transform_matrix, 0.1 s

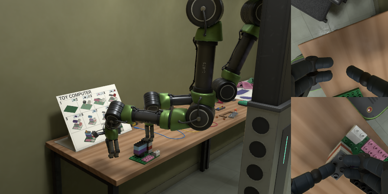R 443 89 74, 3 -3 -100, -77 64 -4, 11, tips 0 -15 129, 12 13 130, -12 13 130. L 447 330 67, 0 0 -100, 90 -44 0, 19, tips 0 19 129, 12 -18 131, -12 -17 130. Base. Camera -494 1161 672, 64 -72 -26, -74 -67 2
right matrix: -0.640 -0.767 0.034 0.443 -0.768 0.640 -0.028 0.089 -0.001 -0.044 -0.999 0.074; gripper: 0.011; thumb: 0.000 -0.015 0.129; index: 0.012 0.013 0.130; middle: -0.012 0.013 0.130
left matrix: 0.436 0.900 -0.001 0.447 0.900 -0.436 -0.003 0.330 -0.003 0.001 -1.000 0.067; gripper: 0.019; thumb: 0.000 0.019 0.129; index: 0.012 -0.018 0.131; middle: -0.012 -0.017 0.130
base: 0.000 0.000 0.000

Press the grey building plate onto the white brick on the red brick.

right matrix: -0.640 -0.768 0.031 0.441 -0.768 0.639 -0.029 0.088 0.002 -0.042 -0.999 0.063; gripper: 0.000; thumb: 0.000 -0.009 0.125; index: 0.012 0.009 0.128; middle: -0.012 0.009 0.128
left matrix: 0.437 0.900 -0.001 0.447 0.900 -0.437 -0.002 0.330 -0.003 0.000 -1.000 0.067; gripper: 0.020
